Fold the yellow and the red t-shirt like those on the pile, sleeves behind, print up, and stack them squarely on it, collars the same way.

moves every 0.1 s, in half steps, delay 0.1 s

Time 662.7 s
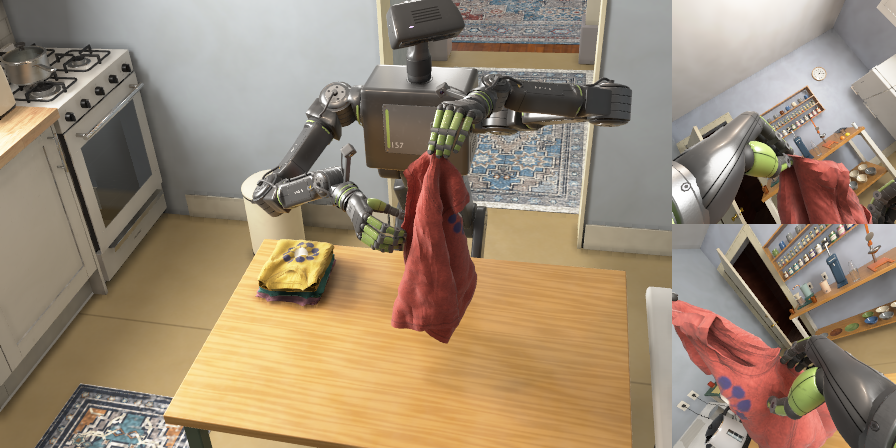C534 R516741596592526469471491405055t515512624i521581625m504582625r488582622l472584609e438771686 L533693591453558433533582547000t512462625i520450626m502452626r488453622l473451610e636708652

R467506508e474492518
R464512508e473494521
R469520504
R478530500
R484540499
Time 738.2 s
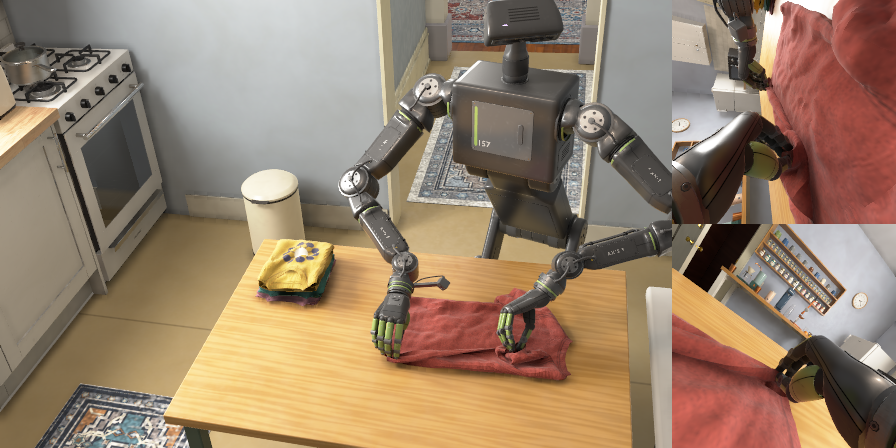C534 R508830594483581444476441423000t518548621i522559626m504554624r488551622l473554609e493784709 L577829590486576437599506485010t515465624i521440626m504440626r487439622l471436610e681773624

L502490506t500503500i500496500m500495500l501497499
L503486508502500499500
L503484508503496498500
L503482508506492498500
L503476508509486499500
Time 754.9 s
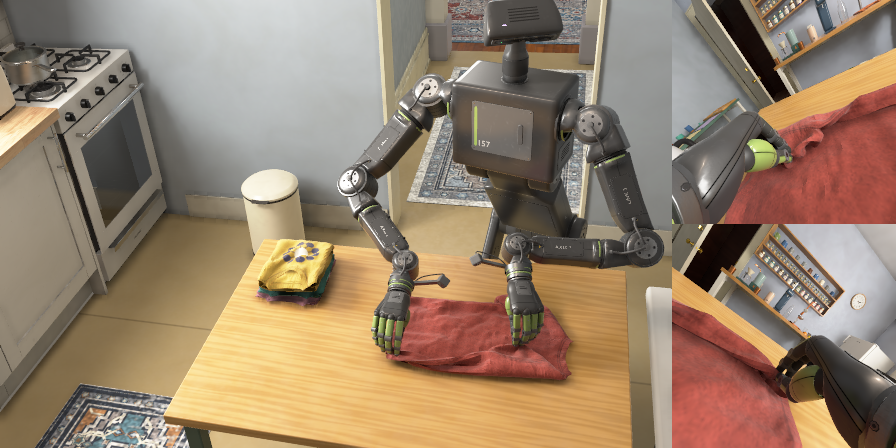C534 R508830597483580443477440423000t518547621i522559626m504554624r488551622l473554609e492785712 L577828596488591460492540592000t513456625i517445626m501449627r487453622l472451609e659797634

hold
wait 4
R501496502502500499500t500516493i498484494 Lt505469486i503519492m503510495l500499500
R501494502504500499500t499504498i498493497m500502499r499507500l499506501 Lt504483493i503510496m502503497r500493500l498494501
R500494500506500498500t498485503i499505499m500512501r499517501l499513501 L500498500502500499500t501507499i503495499m502489499r499480502l498484501
R500492500506500498500t498475503i499512499m500511500r500519500l499516501 L500496500t501521501i500488500m501483500r500482500l499482501
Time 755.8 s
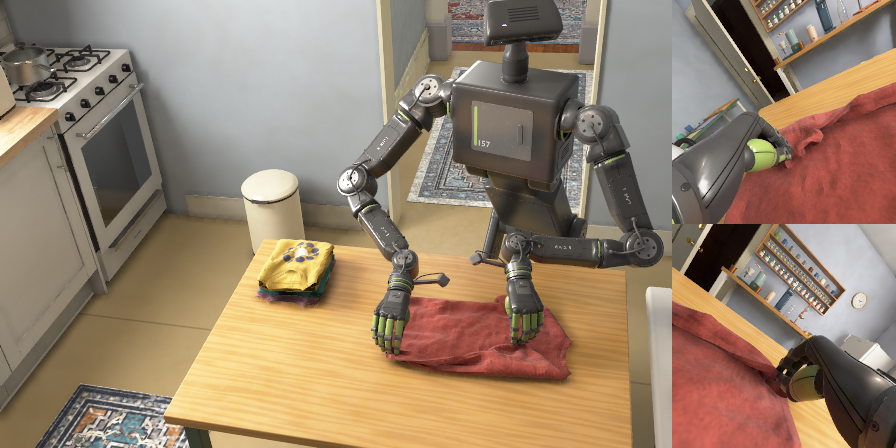C534 R508830597483581444476442422000t517548621i522560626m504555624r488553622l472555609e492784711 L577828596488591460492539592000t514450624i521445626m502451626r487452622l472450609e659797634

R501494502506500498500t498473503i500513500m500514501l500513500 L500494500503500501500t501523500i500487499m501482500r501489499l501485500
R501494502506500498500t499484501i500509500m500509500r501507499l501508499 Lt500517501m501489500r501493498l502492499
R501494502506500498500i500503500l501505499 L501496502502500499500l502495499
R500496500508500497500m500502500r500501500 L501496502503500498500r500496500
R499498498515500494500 L499492503505502497500t500501500
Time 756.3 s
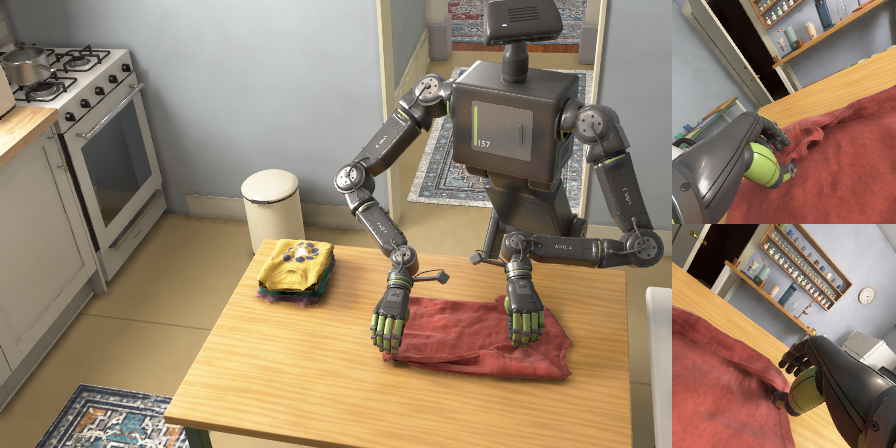C534 R508829597484585449475447419035t515522624i521572625m504571625r488572622l472573609e490781710 L577828596488592462492537592028t515475625i521431625m504431625r487432621l472430609e659797633

R501496497524500493500t500498501 L499490503506502498500
R502496499526500492500t500499501 L502488499508502497500
R503494498526500492500t500501500r500496500l500497500 L502488499508504497500
R503496498528500491500t501507499i500498500m500499500r500495500l500495500e498454462 L501486502508504497500
R502496499528500491500t501510498i500496499m500498499 L504484502509504496500
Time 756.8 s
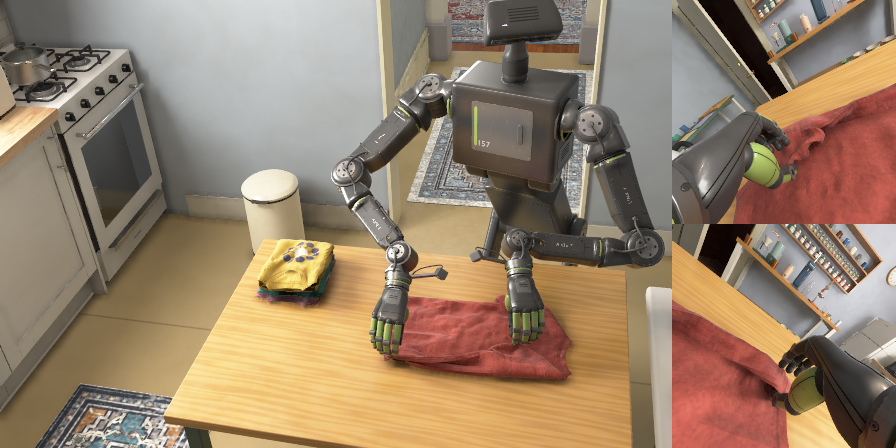C534 R508829597490594468473466410037t515520625i521572625m504572625r488572622l472574609e489773703 L577826596490594468495531595030t515476625i521431625m504431625r487430621l473428609e658796632

R502496499527500494500t500508499m500498500 L504482502509504496500
R502496499527500494500t500503500i500498500m500498500r500498500l500498500 L502482503507504495500
R503498501526500492500t499493501i500503501m500502501r500505500l500505500 L503480505508506494500
R502498503525502490500 L506478505511508495500
R503500505525502490500 L508476509513510494500
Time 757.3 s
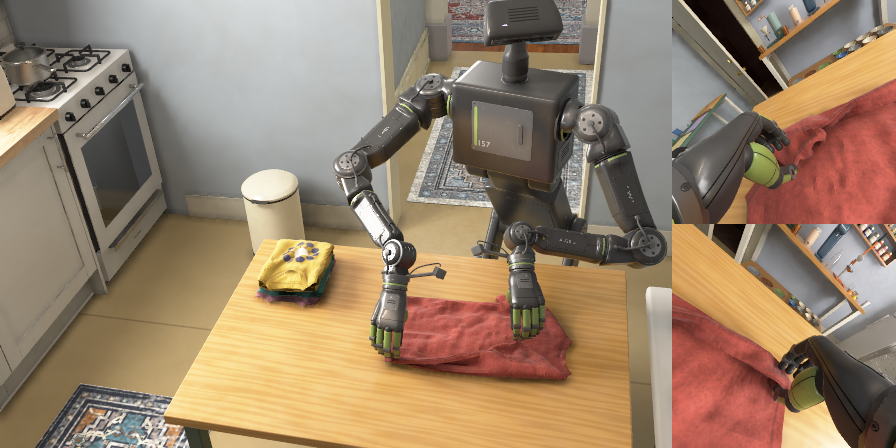C534 R509830597497600493471493405027t515528624i521569625m504570625r488568622l472570609e490763694 L578822597493597477501523597030t515476625i521431625m504431625r487430621l473428609e659793629

R505498504524500493500 L508474512513512494500e508480483
R505500507524500493500 L507476514513512494500
R504500509523500494500 L509478513511510495500
R505498514514500495500 L509484513509508496500
R504498517506500498500 L506486513506510498500
